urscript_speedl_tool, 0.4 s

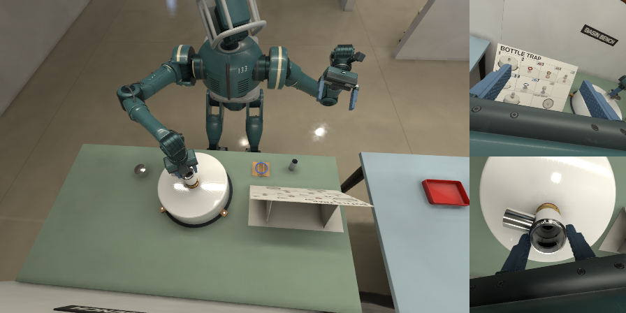R -216 774 359, 0 100 -1, 94 0 35, 57. L 340 576 534, -26 24 -94, -96 -16 23, 110. Base. Camera 1736, -3 87 48, 100 3 0

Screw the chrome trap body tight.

speedl(in_tool([0.000, -0.001, 0.001, 0.00, 0.01, 2.03]), a=5) # right
rq_move(146) # right
speedl(in_tool([0.000, 0.000, 0.000, 0.00, 0.00, 0.00]), a=5) # left
rq_move(0) # left
set_base([0.000, 0.000, 0.000])
